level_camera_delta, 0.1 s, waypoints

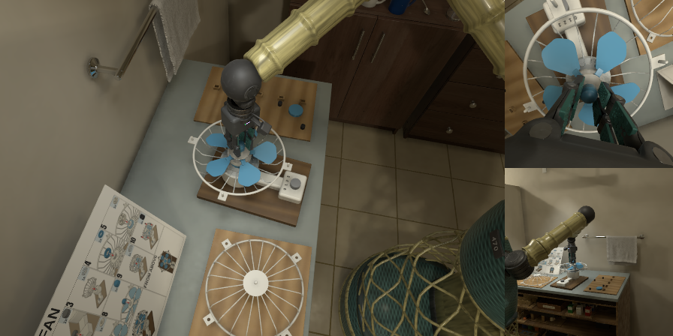R -4 748 511, -1 100 -1, -81 -1 -59, 26. Base. Camera 939, 3 86 50, 100 -4 0

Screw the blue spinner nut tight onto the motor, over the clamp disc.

R501500500500554500474 B500500500
